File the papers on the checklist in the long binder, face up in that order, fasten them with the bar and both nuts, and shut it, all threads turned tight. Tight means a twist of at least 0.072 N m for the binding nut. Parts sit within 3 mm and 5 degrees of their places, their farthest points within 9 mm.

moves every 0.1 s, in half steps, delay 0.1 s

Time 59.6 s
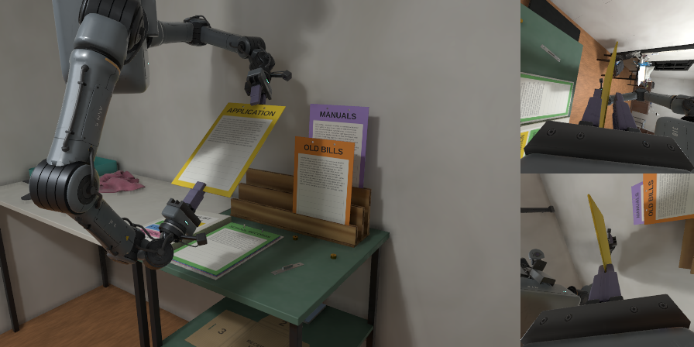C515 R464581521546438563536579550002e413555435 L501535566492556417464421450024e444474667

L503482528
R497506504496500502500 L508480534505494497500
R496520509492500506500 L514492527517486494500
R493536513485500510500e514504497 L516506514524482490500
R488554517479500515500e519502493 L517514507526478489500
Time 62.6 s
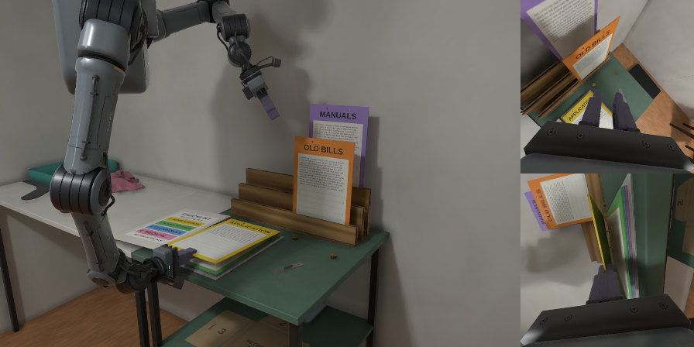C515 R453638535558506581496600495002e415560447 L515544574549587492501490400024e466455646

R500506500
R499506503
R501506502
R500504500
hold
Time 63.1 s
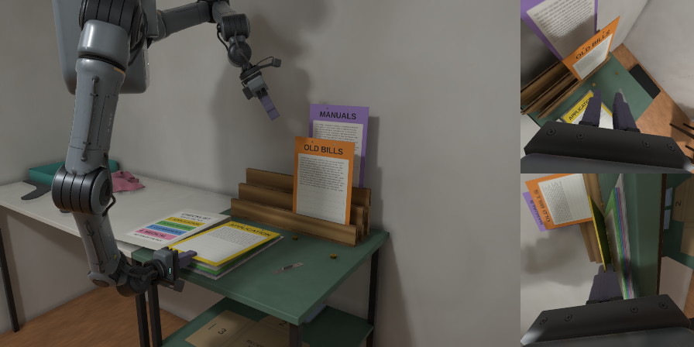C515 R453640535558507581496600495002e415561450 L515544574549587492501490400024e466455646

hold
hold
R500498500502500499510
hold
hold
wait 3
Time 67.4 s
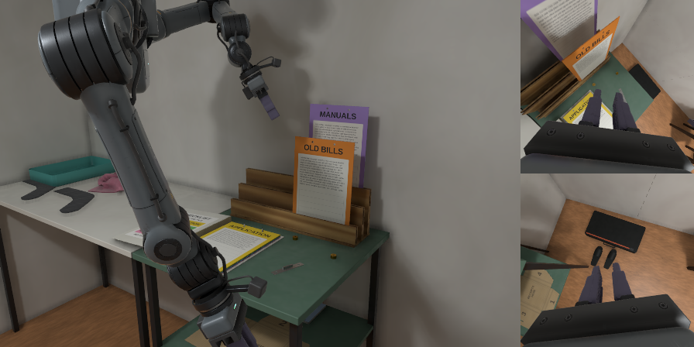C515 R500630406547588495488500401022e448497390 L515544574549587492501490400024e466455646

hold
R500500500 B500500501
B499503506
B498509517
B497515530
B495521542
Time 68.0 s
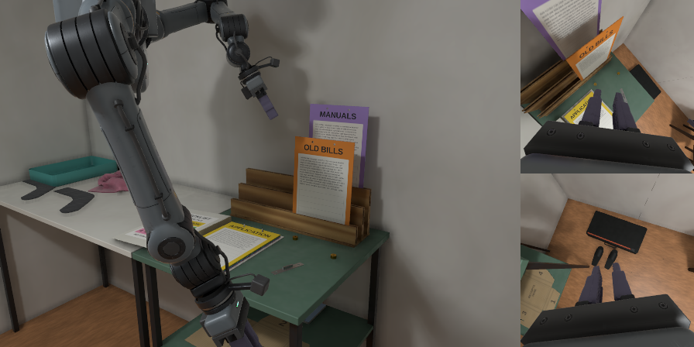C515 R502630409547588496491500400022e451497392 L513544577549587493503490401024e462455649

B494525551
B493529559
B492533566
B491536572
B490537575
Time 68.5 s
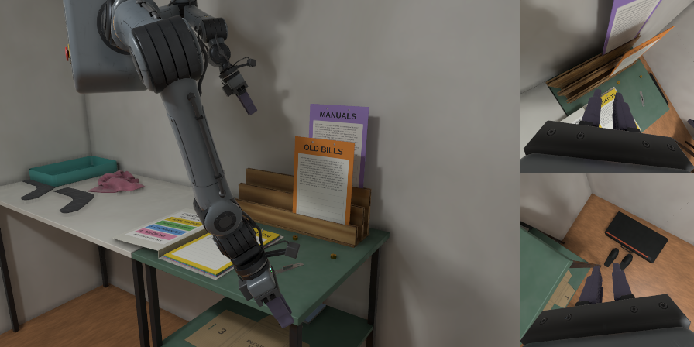C515 R518630445547588506511501401022e471497417 L494544612550587503524490403024e429455670

B490536574
B491535573
B491534569
B492532564
B493528556
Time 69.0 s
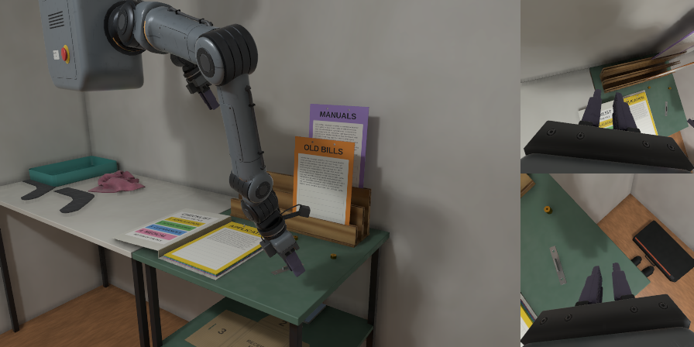C515 R526631502543588520541501409022e491497465 L453544653546587518552490415024e369455690

B495523547
B496518537
B497512526
B499506514
hold
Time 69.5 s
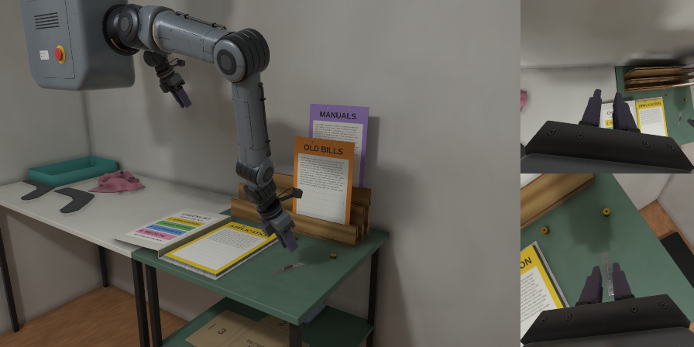C515 R524631528539588526554501416022e494497483 L430544668543587525564490424024e346455692

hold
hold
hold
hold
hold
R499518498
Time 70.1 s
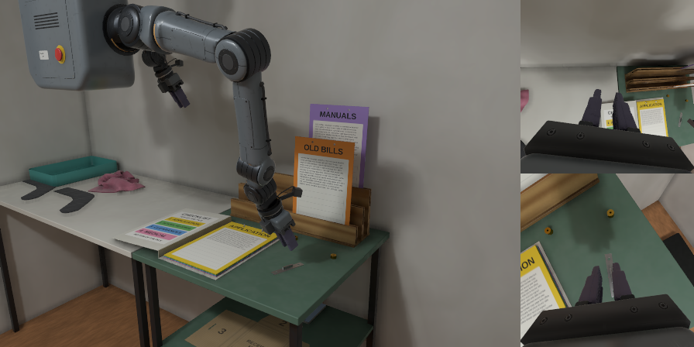C515 R524631529539588526555501416022e495497484 L429544668543587525564490424024e345455692

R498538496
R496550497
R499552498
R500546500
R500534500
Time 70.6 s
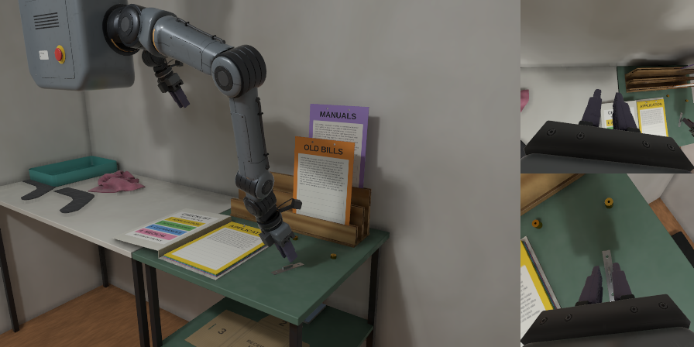C515 R524641529539588526555501416022e492507485 L429544668543587525564490424024e345455692

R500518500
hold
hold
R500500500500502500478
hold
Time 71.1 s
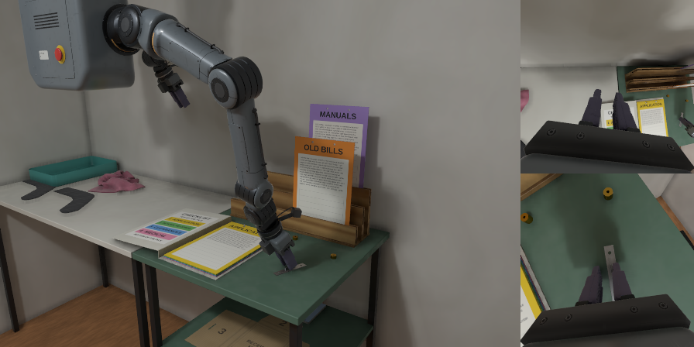C515 R524645529539588526555501416022e490512486 L429544668543587525564490424024e345455692

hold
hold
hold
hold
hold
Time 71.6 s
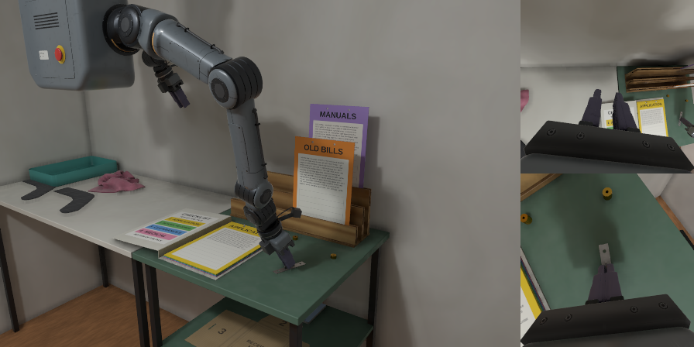C515 R524645529539588526554501416003e490512486 L429544668543587525564490424024e345455692

hold
R500480500
R499460503
R496446518499510503500
R484446539498522505500
R475466566498532505500
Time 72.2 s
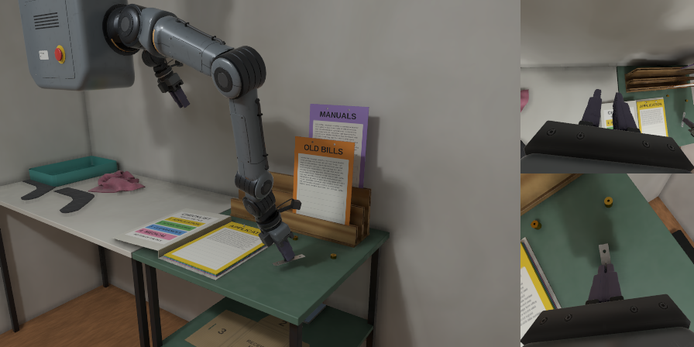C515 R523638530539589524551501414003e493505485 L429544668543587525564490424024e345455692

R467492582497542508500
R462502589497546508500
R464502588497546504500
R466502587497546504500
R465500590496546502500
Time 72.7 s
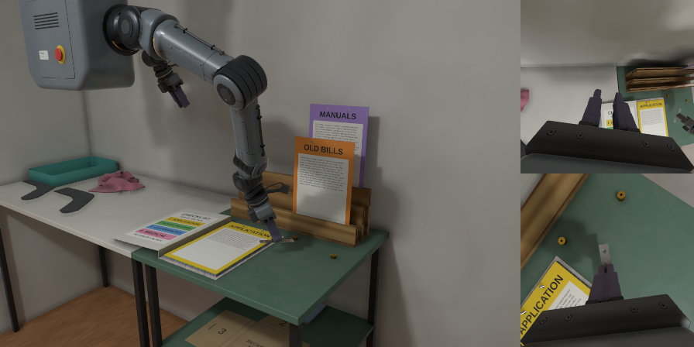C515 R515634552541591507515501401003e492514490 L429544668543587525564490424024e345455692

R465500590497548499500
R463502586497548499500
R463502586496546497500
R464500588497546495500
R464500583496544493500
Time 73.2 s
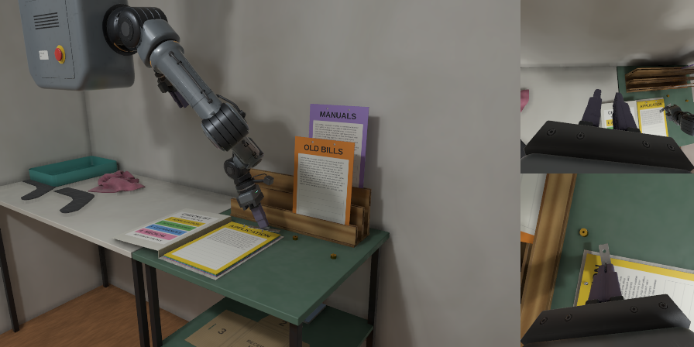C515 R505634577539591487470499405003e480543509 L429544668543587525564490424024e345455692

R466502575496540493500
R477512552497528495500
R489520526498514496500
R497514508
hold
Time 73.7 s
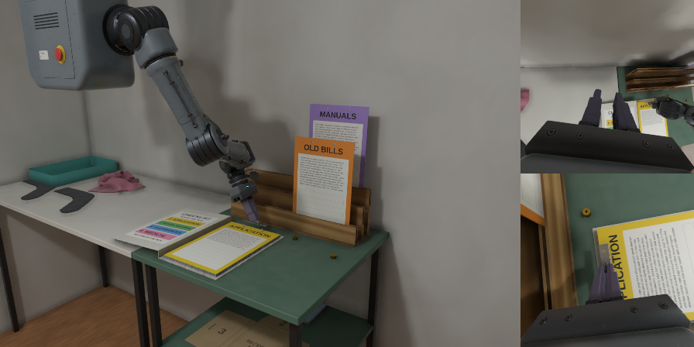C515 R498636594538588472442499418003e467556531 L429544668543587525564490424024e345455692

hold
hold
R496500502498502501500
R491500505497502504500
hold
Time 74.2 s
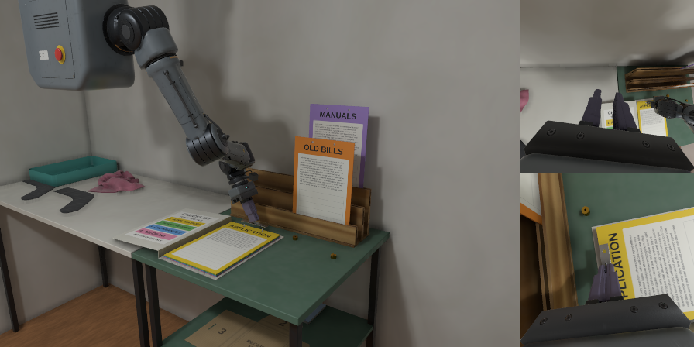C515 R497637594537588471441498419003e467556532 L429544668543587525564490424024e345455692

R498500501
hold
hold
hold
R500504500501500497500
R500508500
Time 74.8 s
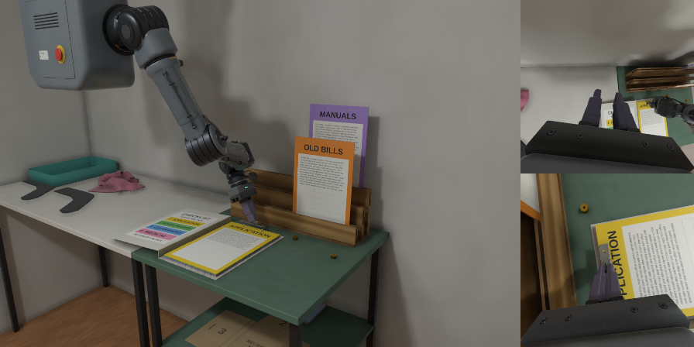C515 R496637595536589471441498419003e466556532 L429544668543587525564490424024e345455692

R500510500503500496500
R500510500
R499512498
R499512498
R500510500
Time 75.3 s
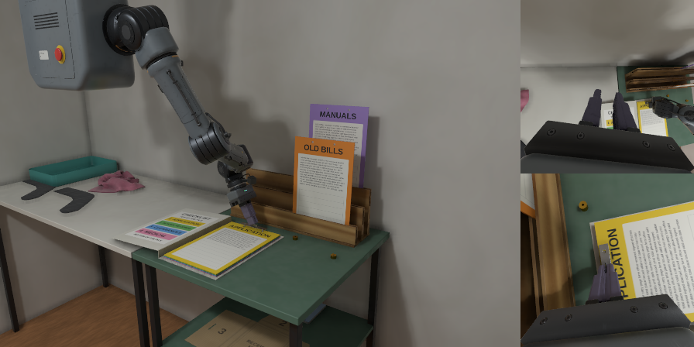C515 R496640594538588472441500419003e469555532 L429544668543587525564490424024e345455692

R500510500
R500510500
hold
hold
R500500500500500500510
R500500500499500498507
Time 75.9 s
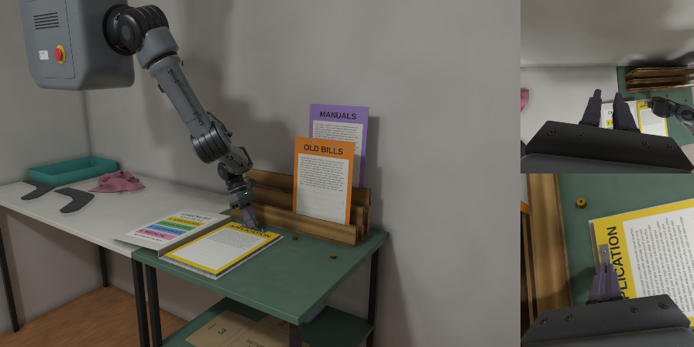C515 R496642594538588472441500419003e470554533 L429544668543587525564490424024e345455692

hold
hold
hold
hold
R500498500
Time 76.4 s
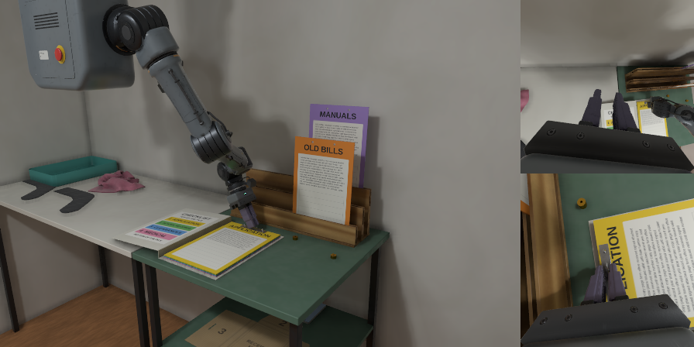C515 R496642594539588472441500419009e470554533 L429544668543587525564490424024e345455692

R500486500
R502472499501498502500
R521468489505496509500
R549474477507492519521
R570484469510488524500
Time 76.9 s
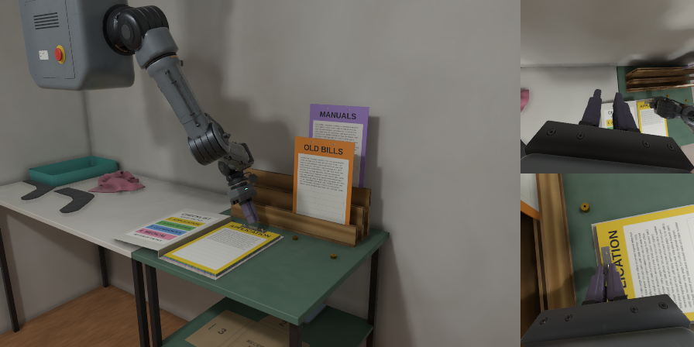C515 R498637594537589474443500418009e468555530 L429544669543587525564490424024e345455692

R576494468514486527500
R578502467514486529500
R579508466516484528500
R576510468515486526500
R570512469514486524500
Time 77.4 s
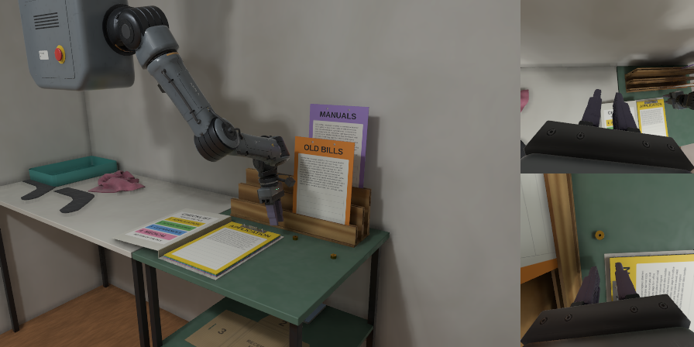C515 R519636585515598490455497411030e476550523 L429544668543587525564490424024e345455692

R554510477514490518500
R537506484508494512500
R518504491505496506500
R506502499
hold
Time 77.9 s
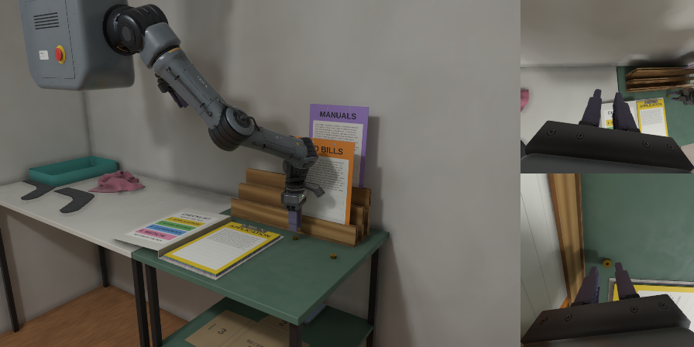C515 R532638579500600500463500407030e484544526 L429544668543587525564490424024e345455692

hold
R500516500
R499532498
R497538499498500501500
R498534501
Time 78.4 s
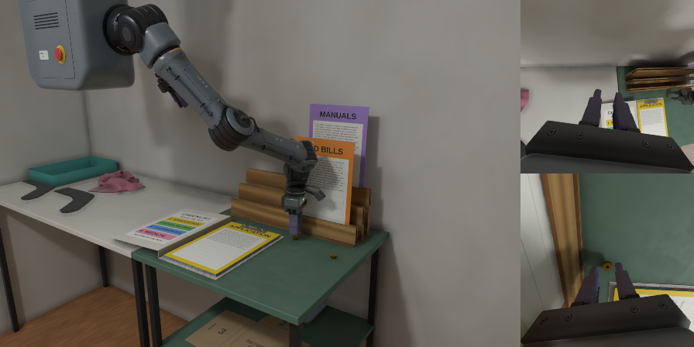C515 R532642579500600500463500407030e484544527 L429544668543587525564490424024e345455692

R499520503
hold
hold
R502500499499500498470
hold
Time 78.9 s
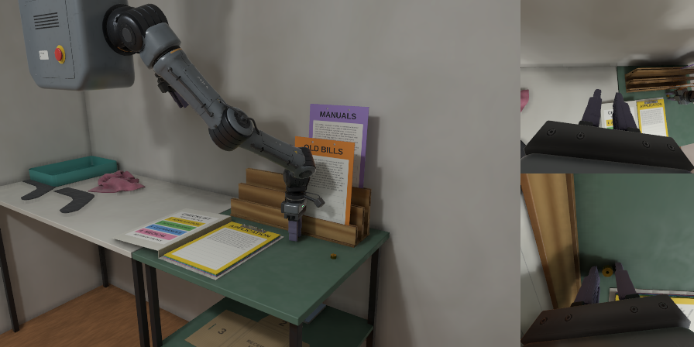C515 R531647579500600500463500407030e484545530 L429544668543587525564490424024e345455692

R499500498
hold
hold
hold
hold
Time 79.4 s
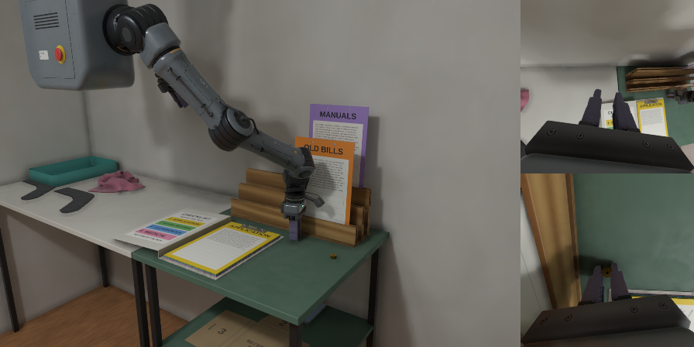C515 R531647579500600499463500407017e483545529 L429544668543587525564490424024e345455692

hold
R500480500
R496460502e495502482
R481452507501494502500
R454454516501488502500
R432468525500484500500
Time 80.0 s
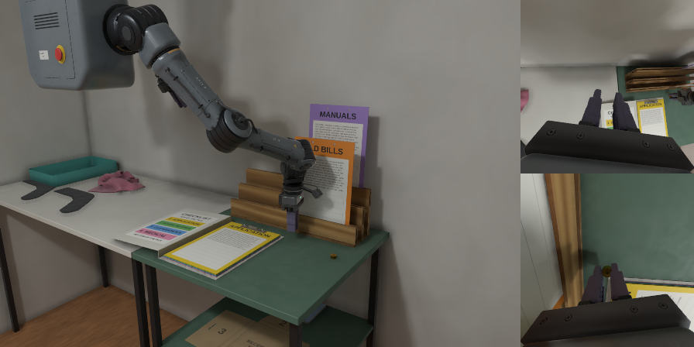C515 R528638580500600500466500406017e482545526 L429544668543587525564490424024e345455692

R415488532500480500500
R410498534499478503500
R417498531499478503500
R442506523500484500500
R467514510500492500500
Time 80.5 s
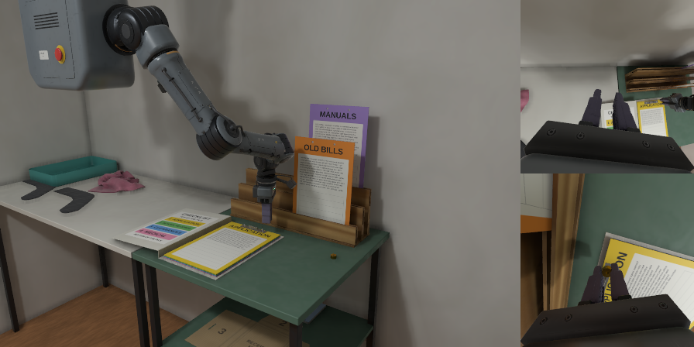C515 R506635588500600500484500401017e476549522 L429544668543587525564490424024e345455692

R487510505
hold
hold
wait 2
R502504499
R502510499
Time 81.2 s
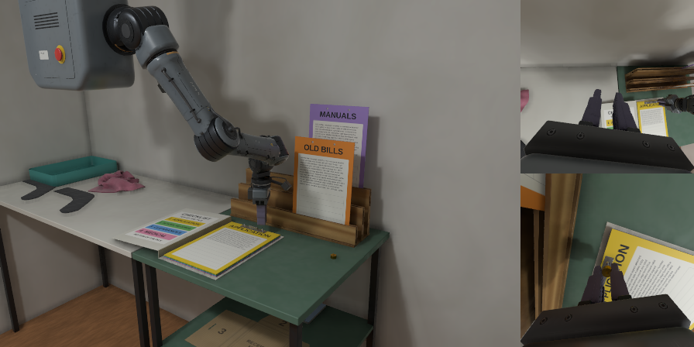C515 R504637589500600500486500401017e475550522 L429544668543587525564490424024e345455692

R503512501
R501512502
R500510500
R499510498
R500510500
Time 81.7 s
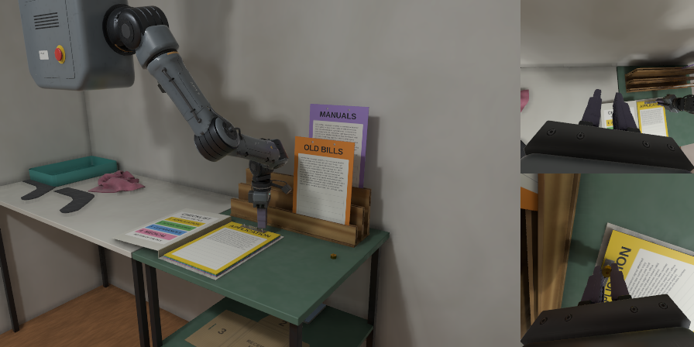C515 R504640589500600500486500401017e475550523 L429544668543587525564490424024e345455692

R500510500
R498512501
R500510500
R501504502
hold
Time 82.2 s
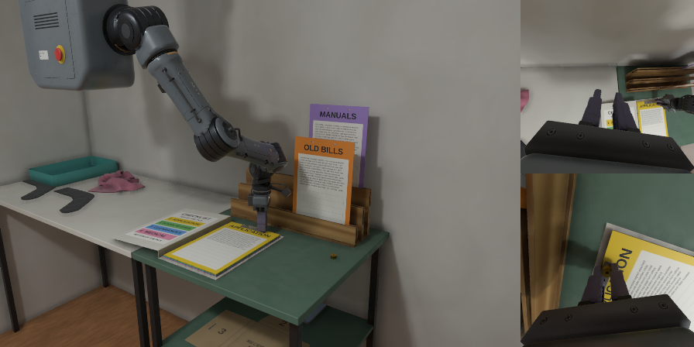C515 R504643589500600500486500401017e474551523 L429544668543587525564490424024e345455692

hold
R501502502502550499500e471518501
R501502502500600500500
R498502501500616500500
R500500500500616500500
R500500500501618502500e434530516
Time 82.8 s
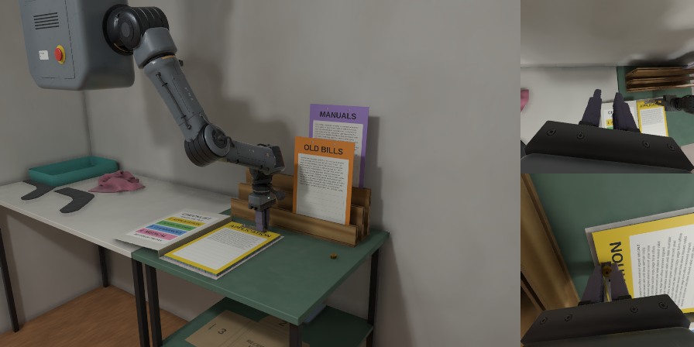C515 R504643589500600500433500426016e466555524 L429544668543587525564490424024e345455692

R500500500500618500500
R500500500500616500500
R500500500500616500500
R500500500500618500500
R500500500500618500500
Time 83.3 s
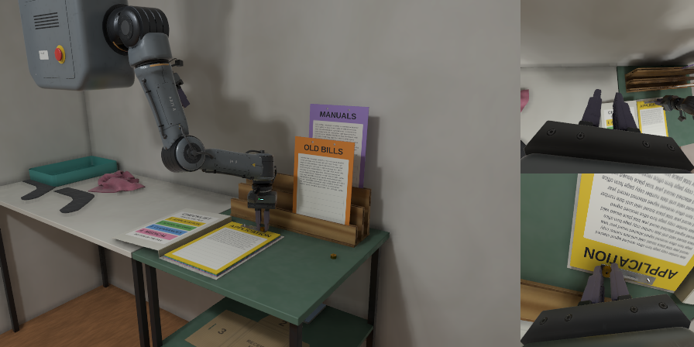C515 R504643589500600500404500527016e449562529 L429544668543587525564490424024e345455692

R500500500502618499500
R500500500502618499500
R500500500501618502500
R500500500501618502500
R500500500500618500500
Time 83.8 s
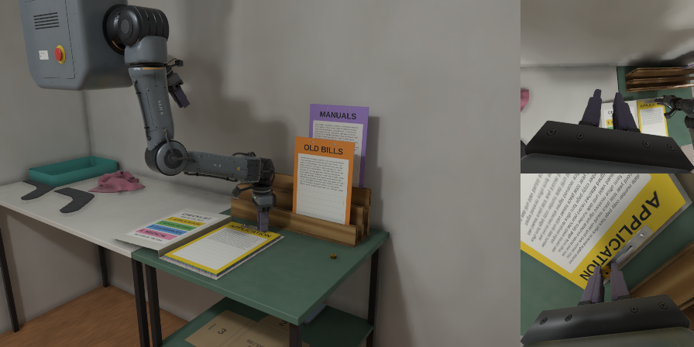C515 R504643589500600500483500599016e437564534 L429544668543587525564490424024e345455692

R500500500502618499500
R500498500502616499500
R500498500500608500510
R498498501500568500507
R498498501500524500500
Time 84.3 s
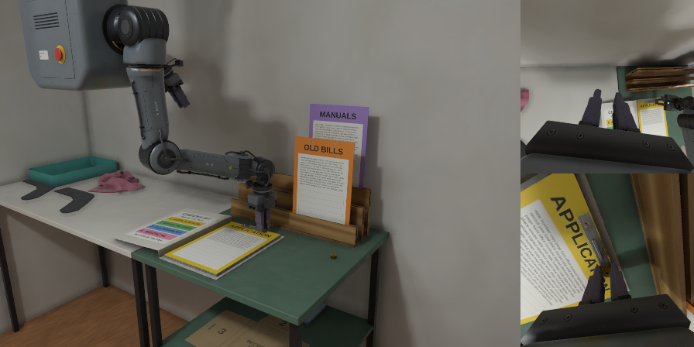C515 R504643589500600500580500561016e432564541 L429544668543587525564490424024e345455692

hold
R502500499500492500500
R502496499500450500500
R500490500500406500500
R500490500500388500500
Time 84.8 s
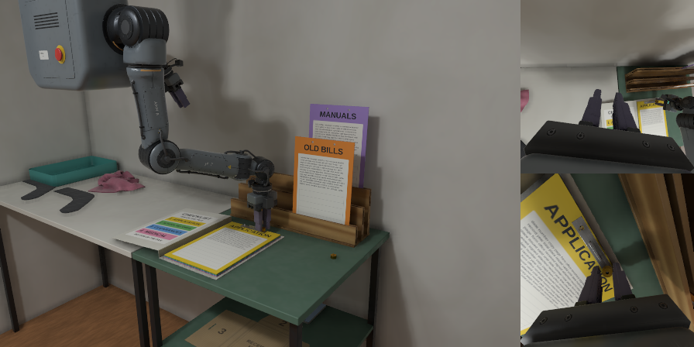C515 R504642589500600500576500565023e432564540 L429544668543587525564490424024e345455692

R500492500500384500500
R500494500500386500500
R500498500501386502500
R500500500501384502500e531498486
R501500502500384500500
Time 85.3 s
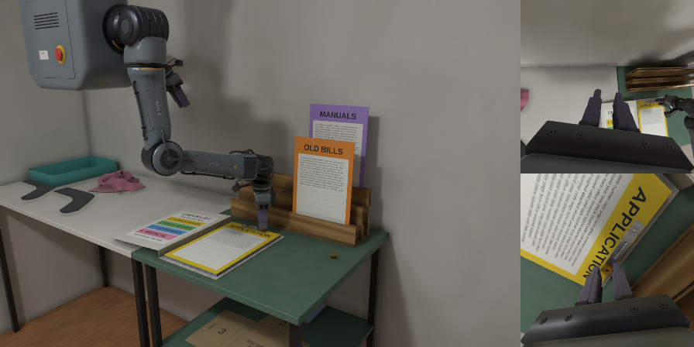C515 R504641589500600500476500597023e436564535 L429544668543587525564490424024e345455692

R500498500500386500500
R498500501501386502500
R500500500500384500500
R500500500500384500500
R500504500500386500500
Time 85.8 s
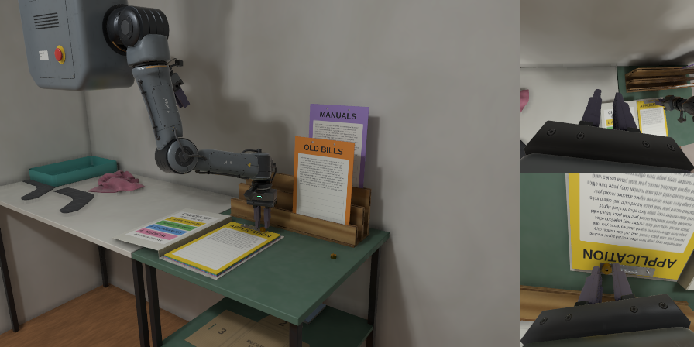C515 R504640589500600500402500520023e447563530 L429544668543587525564490424024e345455692

R500508500500386500500
R500510500500386500500
R500510500499386503500
R500506500499384503500
R500500500500392500489
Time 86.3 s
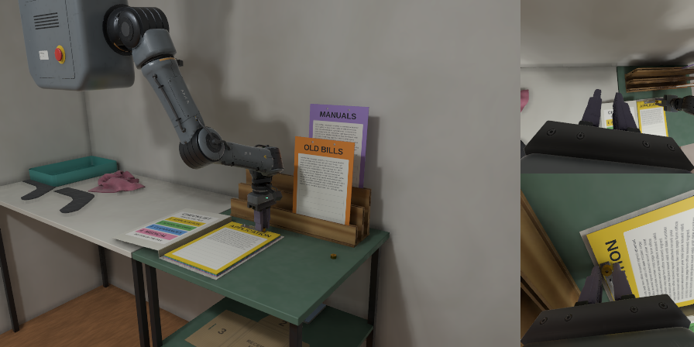C515 R504643589500600500439500421023e466556524 L429544668543587525564490424024e345455692

R499500498500436500500
R498500501501480502500
hold
hold
hold
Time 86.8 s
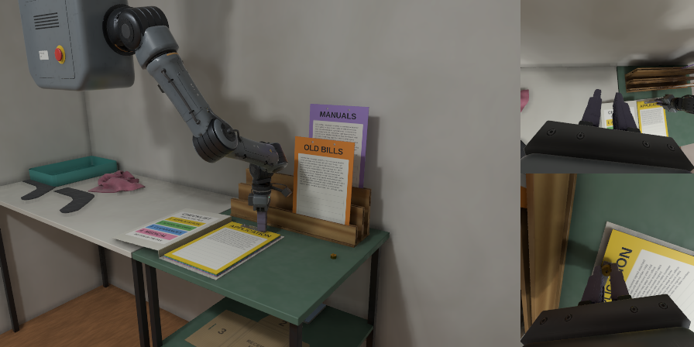C515 R504643589499600500487500401016e473551523 L429544668543587525564490424024e345455692

R500500500502508499494
R501500502500550500500e471516501
R501500502500594500500
R501500502500612500500
R500500500500616500500e437530514
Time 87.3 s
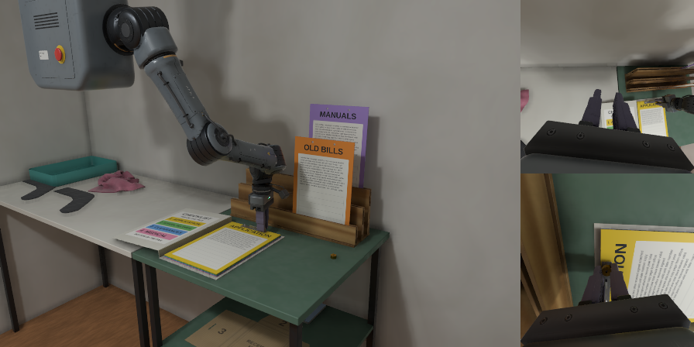C515 R504643589500600500451500413016e468554524 L429544668543587525564490424024e345455692

R500500500500618500500
R500500500500616500500
R500500500500616500500
R498500501500616500500
R498500501500616500500
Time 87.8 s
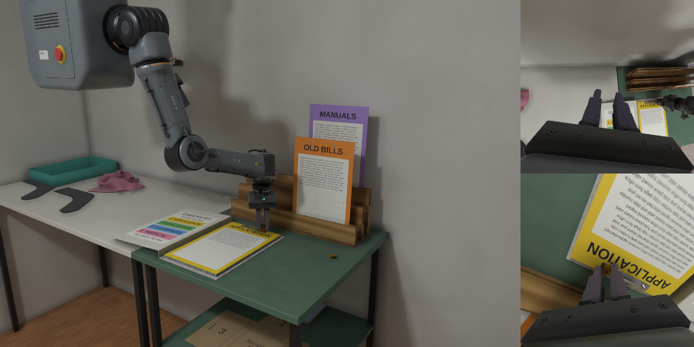C515 R504643589500600500400500506016e451561529 L429544668543587525564490424024e345455692

R497500499500616500500
R497500499501616502500
R497500499501616502500
R498500501500618500500
R498500501500616500500
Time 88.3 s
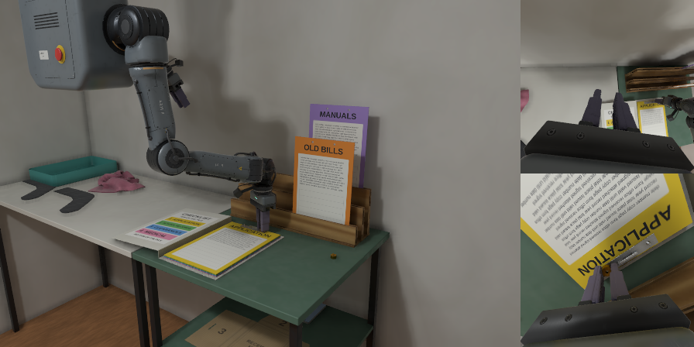C515 R504643589500600500462500592016e438564534 L429544668543587525564490424024e345455692

R498500501500616500500
R499500503500616500500
R499500503500616500500
R499500503502608499500
R499500503502566499500
